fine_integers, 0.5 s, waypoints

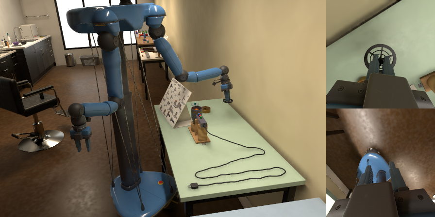R 132 -520 188, 0 0 -100, -82 -58 0, 40. L 459 570 163, 20 2 -98, 9 -100 -1, 12. Base. Camera 1163 -1146 886, -57 72 -40, 80 60 -5
13230,-52039,18819,-27874,14460,53,4010,45948,56972,16319,-31091,-1369,-3097,1238,0,0,0

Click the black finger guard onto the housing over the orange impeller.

13255,-52018,18826,-27871,14458,56,4010,44764,44836,23478,-31031,-1273,-3718,0,-1,16,0
